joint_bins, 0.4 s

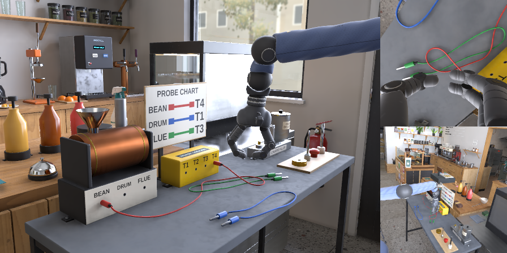R joints 121 42 -121 97 -73 19 93, 828 -317 78, 8 5 -100, 65 75 9, 20, tips 0 -22 159, 15 21 160, -15 21 160. Torso joints 566. Base. Camera 87 552 397, 76 -63 -19, -64 -77 1

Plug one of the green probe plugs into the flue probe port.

130 141 132 144 127 114 214 35 128 128 128 128 128 128 128 128 128 128 128 128 128
